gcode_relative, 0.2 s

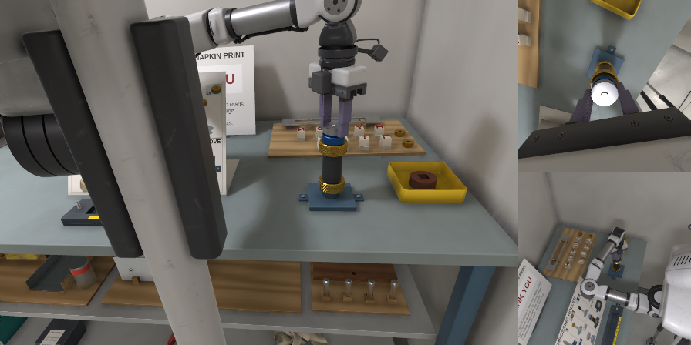R 525 -331 175, 0 0 -100, -83 -56 0, 42. Base. Camera -75 -261 407, 87 13 -48, 11 -99 -7

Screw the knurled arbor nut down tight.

G91 G1 X0.0 Y0.0 Z0.0 A0.0 B0.0 C-5.4 S32.9
